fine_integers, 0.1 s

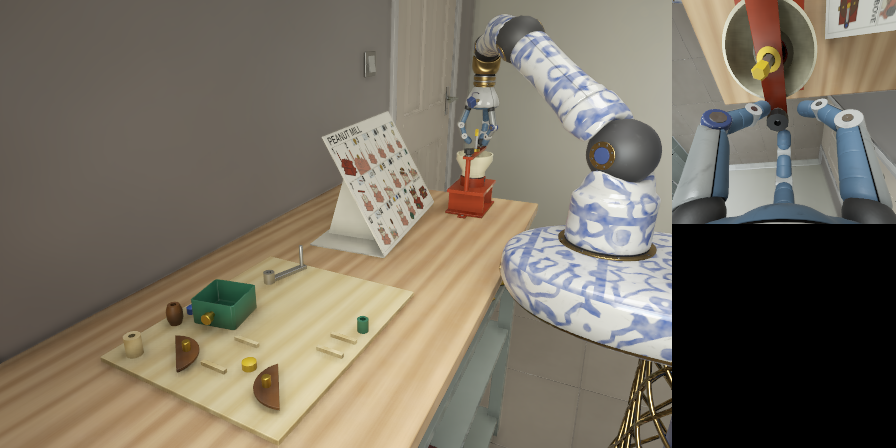R 417 -480 191, 2 0 -100, 82 -57 1, 37, tips 0 -26 147, 23 13 146, -23 14 147. Base. Camera 79 968 475, 46 -81 -35, -87 -49 -2
41749,-47981,19066,27794,14479,234,3695,0,-2641,14687,2272,1302,14615,-2318,1353,14669,0,0,0

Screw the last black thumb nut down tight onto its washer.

44190,-48192,19141,27805,14481,227,3757,0,-2642,14711,2290,1300,14611,-2351,1365,14684,17,-6,0
